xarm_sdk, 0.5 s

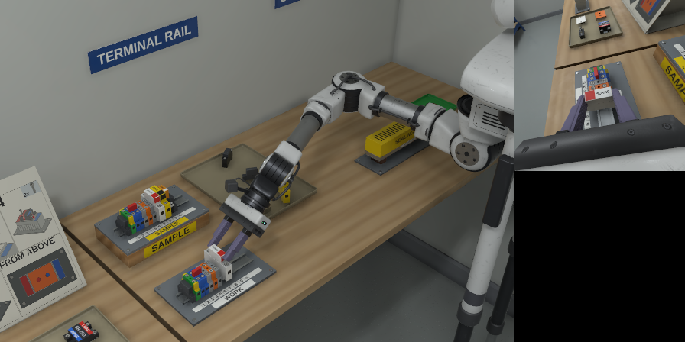R 584 549 948, 11 77 -63, 99 -14 0, 44. Base. Camera -218 1382 1975, 52 -63 -57, -77 -64 0
arm.set_servo_cartesian([583.6, 549.4, 947.6, 179.6, -51.2, 82.5])
arm.set_gripper_position(341)
base.move(0.0, 0.0, 0.0)

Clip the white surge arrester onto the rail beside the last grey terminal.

arm.set_servo_cartesian([583.2, 553.7, 922.5, 179.6, -51.3, 82.5])
arm.set_gripper_position(264)
base.move(0.0, 0.1, 0.0)
